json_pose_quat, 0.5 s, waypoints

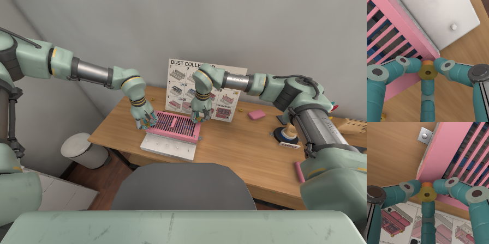R 501 -78 102, 0 0 -100, 36 93 0, 18, tips 0 -18 146, 14 7 146, -14 9 145. L 465 179 102, 0 0 -100, -93 37 0, 18, tips 0 17 146, 14 -9 145, -15 -9 146. Base. Head 0 52. Camera 103 1 589, 61 0 -79, 0 -100 0
{"right": {"position": [0.501, -0.078, 0.102], "rotation": [0.001, -0.184, -0.983, -0.002], "gripper": 0.018, "thumb": [0.000, -0.018, 0.146], "index": [0.014, 0.007, 0.146], "middle": [-0.014, 0.009, 0.145]}, "left": {"position": [0.465, 0.179, 0.102], "rotation": [0.001, -0.559, 0.829, 0.002], "gripper": 0.018, "thumb": [0.000, 0.017, 0.146], "index": [0.014, -0.009, 0.145], "middle": [-0.015, -0.009, 0.146]}, "base": [0.000, 0.000, 0.000], "head": [-0.001, 0.905]}

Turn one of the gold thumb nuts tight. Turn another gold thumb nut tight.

{"right": {"position": [0.500, -0.080, 0.104], "rotation": [0.001, -0.315, -0.949, -0.001], "gripper": 0.031, "thumb": [0.000, -0.025, 0.146], "index": [0.022, 0.012, 0.146], "middle": [-0.021, 0.012, 0.146]}, "left": {"position": [0.464, 0.178, 0.105], "rotation": [0.000, -0.442, 0.897, 0.001], "gripper": 0.032, "thumb": [0.000, 0.025, 0.146], "index": [0.022, -0.014, 0.146], "middle": [-0.022, -0.013, 0.146]}}
